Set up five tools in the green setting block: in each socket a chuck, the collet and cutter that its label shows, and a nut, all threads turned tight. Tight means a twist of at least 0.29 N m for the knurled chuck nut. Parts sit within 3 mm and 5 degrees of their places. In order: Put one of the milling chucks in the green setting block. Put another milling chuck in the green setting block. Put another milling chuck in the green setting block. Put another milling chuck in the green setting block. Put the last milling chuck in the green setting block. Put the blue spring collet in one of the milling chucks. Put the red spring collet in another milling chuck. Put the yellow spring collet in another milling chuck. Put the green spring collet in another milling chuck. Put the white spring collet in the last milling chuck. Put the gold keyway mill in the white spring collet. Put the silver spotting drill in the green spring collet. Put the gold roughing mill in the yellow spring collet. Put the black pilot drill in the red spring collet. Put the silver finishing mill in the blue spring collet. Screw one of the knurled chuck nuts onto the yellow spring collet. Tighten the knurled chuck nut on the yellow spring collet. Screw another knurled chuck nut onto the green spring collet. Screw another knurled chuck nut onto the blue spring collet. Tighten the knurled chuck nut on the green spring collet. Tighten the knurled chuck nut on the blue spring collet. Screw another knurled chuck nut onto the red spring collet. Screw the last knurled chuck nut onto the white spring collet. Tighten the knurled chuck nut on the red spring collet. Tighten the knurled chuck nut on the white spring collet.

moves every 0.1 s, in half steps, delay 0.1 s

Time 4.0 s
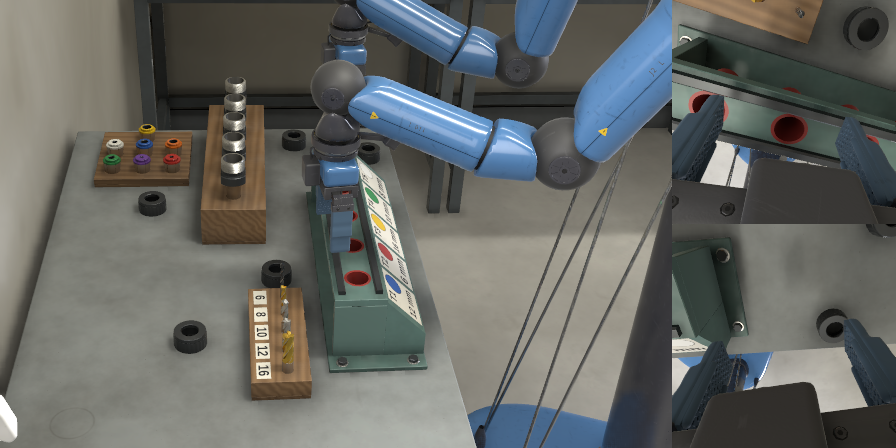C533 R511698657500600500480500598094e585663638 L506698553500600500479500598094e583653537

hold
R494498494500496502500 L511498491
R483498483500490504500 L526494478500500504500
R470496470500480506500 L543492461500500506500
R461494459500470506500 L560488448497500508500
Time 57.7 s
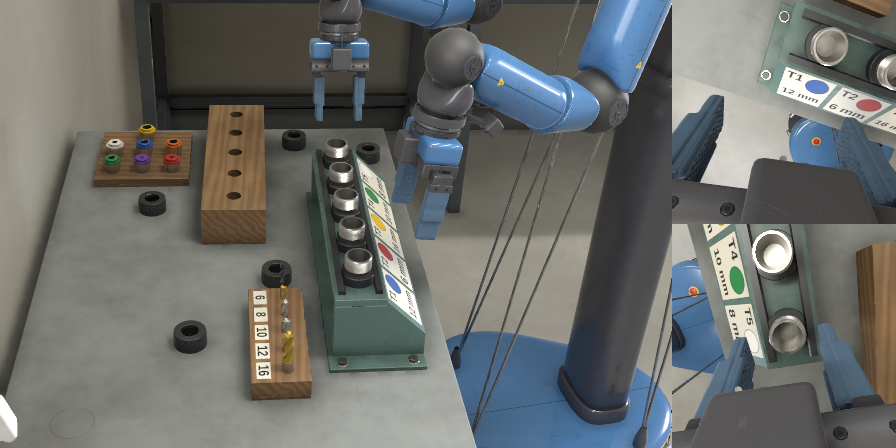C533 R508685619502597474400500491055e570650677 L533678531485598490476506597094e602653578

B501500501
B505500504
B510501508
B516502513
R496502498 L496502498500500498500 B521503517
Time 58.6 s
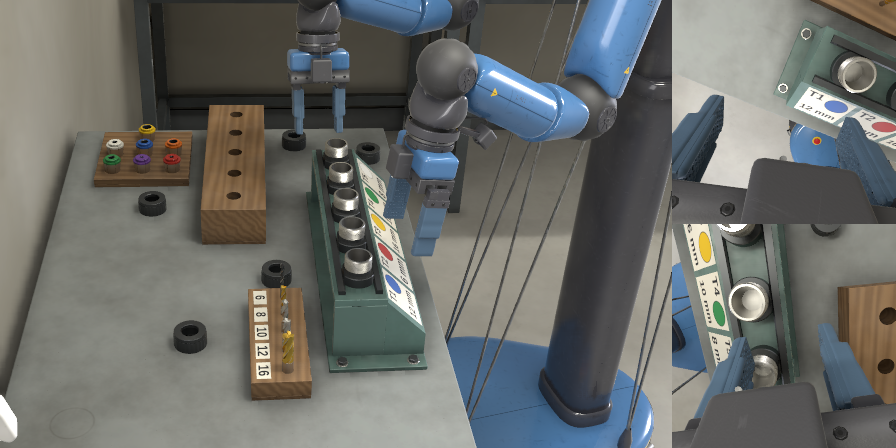C533 R498685605504597475401500483055e556650668 L530678519486598489469506595094e595653571

B533505528
B534505529
B534505528
B532505527
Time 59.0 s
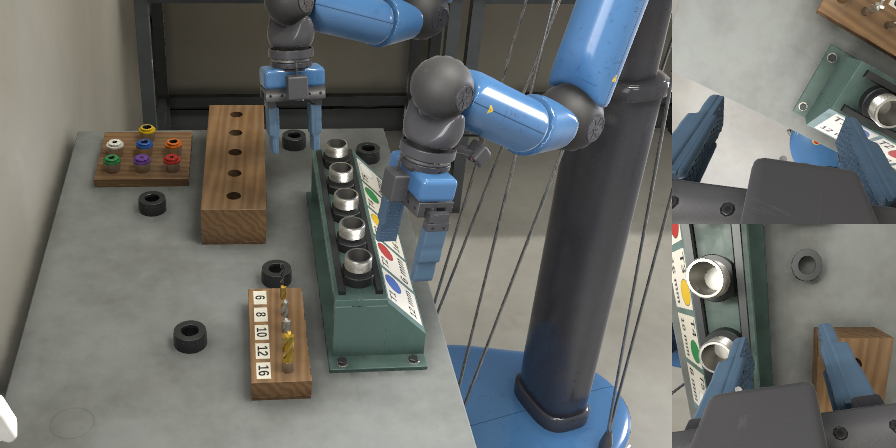C533 R489685588506597475403500475055e541650656 L528678505487598488461506592094e589653562

B530505525
B527504522
B523503520
B519502517
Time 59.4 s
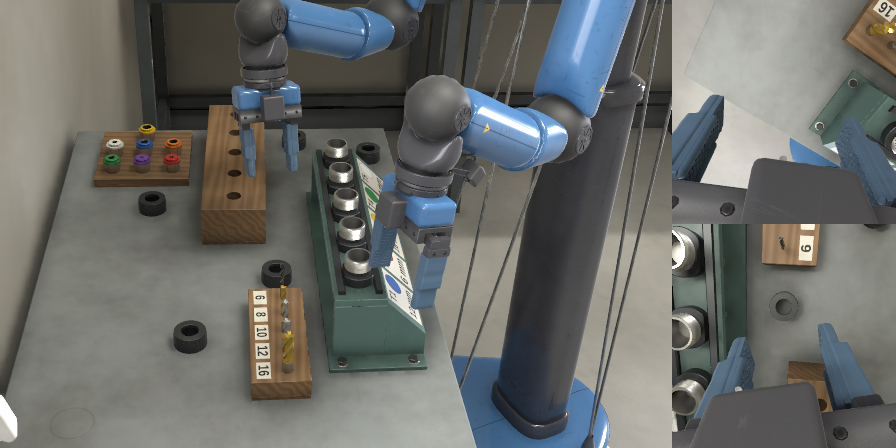C533 R481685571508597476405500468055e528650643 L526678491488598487454506589094e583653554

B514502512
B509501507
B504501503
hold
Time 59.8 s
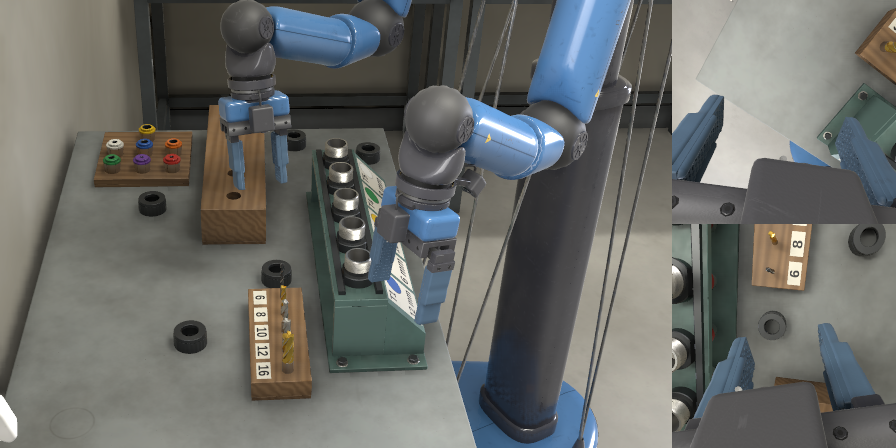C533 R478685563509597476407500464055e522650637 L526678485489598487450506587094e580653549

hold
hold
hold
hold
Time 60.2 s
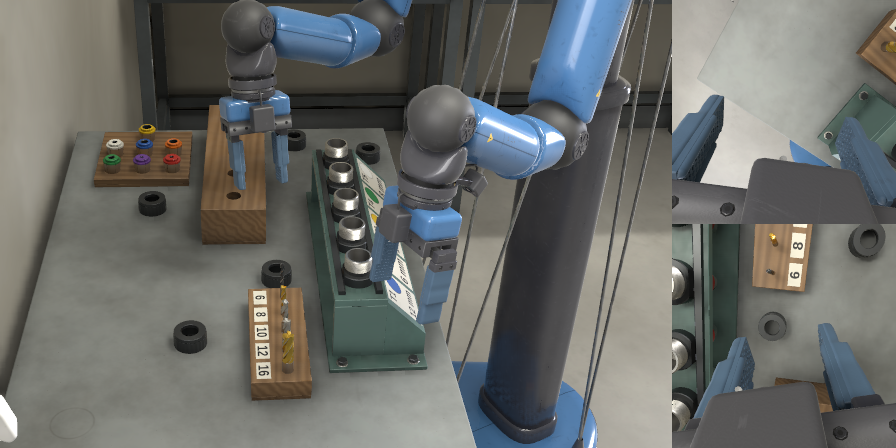C533 R479684563509597476407500464055e522650636 L527678485488598486450506587094e580653549

R487506519500504500500
R473512542500510500500
R461516563502516500500
R452518579502520500500
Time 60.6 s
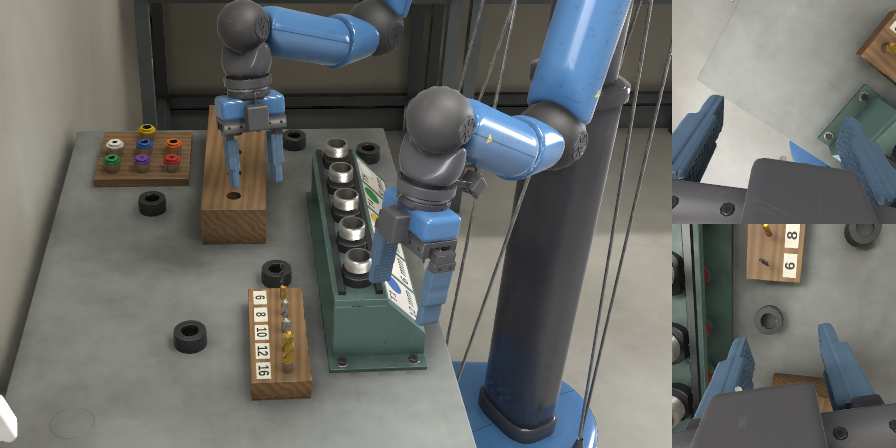C533 R475686567508597476406500467055e522651639 L527678485489598486450506587094e580653549

R448522587502522500500
R448524587502522502500
R446524584502524502500
R446522584502526500491
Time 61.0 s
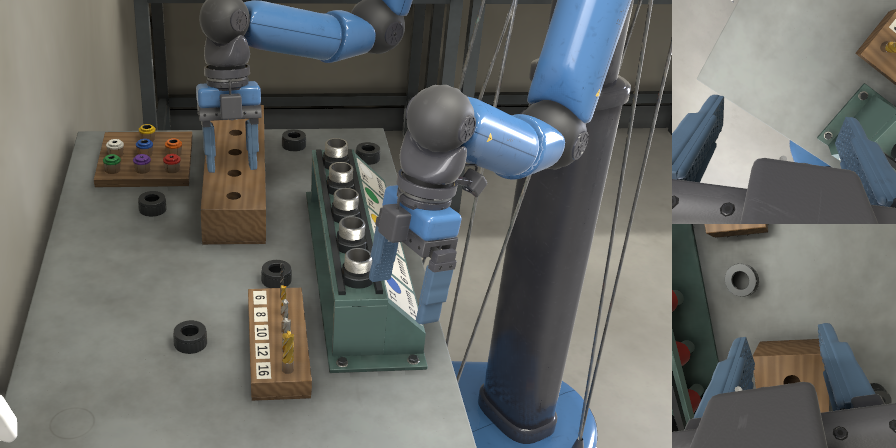C533 R464691586504597476401500483055e523653647 L527678485488598486450506587094e580653549

R446522586504528500500
R448524587504528500500
R446524586504528500500
R446522586504530500500
